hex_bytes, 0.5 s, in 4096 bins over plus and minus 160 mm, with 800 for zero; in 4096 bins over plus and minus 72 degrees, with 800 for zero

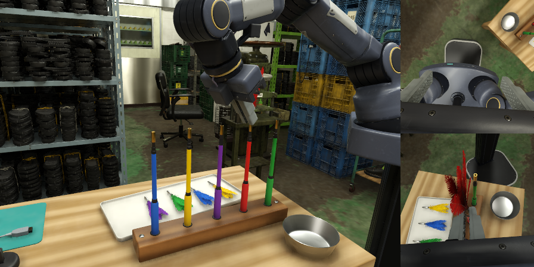R 103 125 548, 46 79 41, 67 0 -74, 6. L 526 -193 488, 0 100 0, -88 0 47, 110. Camera 384, 1 29 96, 100 -3 0

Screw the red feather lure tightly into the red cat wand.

8257A681C4837FFC83FFF7FA8017FE800800800000
